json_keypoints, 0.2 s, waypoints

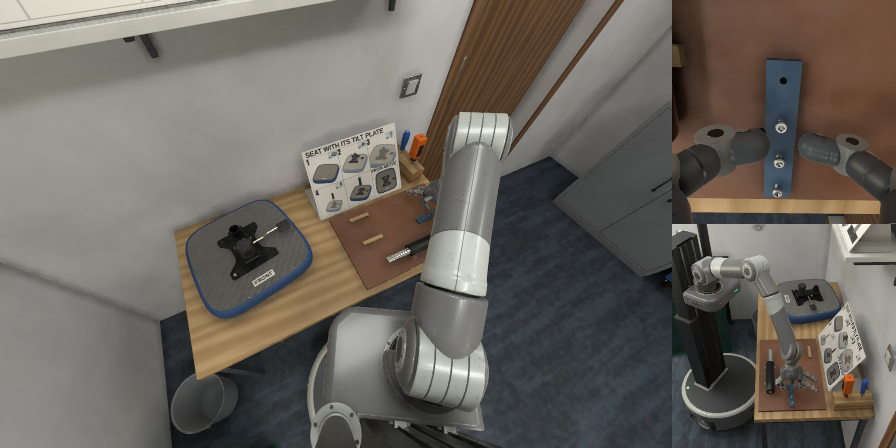R 664 -178 49, 3 2 -100, 86 51 3, 20, tips 0 -22 158, 30 125 157, 0 20 160, -30 122 160. Base. Head 5 57. Camera 9 163 931, 54 5 -84, 9 -100 0
{"arm": {"points": [660.9, -180.1, 169.4, 647.2, -188.3, 48.8, 681.2, -168.1, 50.0], "thumb": [0.0, -22.4, 158.1], "index": [30.3, 124.7, 157.0], "middle": [0.0, 20.5, 160.2], "ring": [-30.3, 121.7, 159.7]}, "base": [0.0, 0.0, 0.000], "head": [0.088, 1.003]}

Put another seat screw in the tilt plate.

{"arm": {"points": [660.8, -178.8, 154.1, 647.0, -187.1, 33.5, 681.6, -166.6, 34.8], "thumb": [0.0, -22.5, 158.1], "index": [30.3, 124.0, 157.4], "middle": [0.0, 21.0, 160.1], "ring": [-30.3, 124.8, 156.6]}}
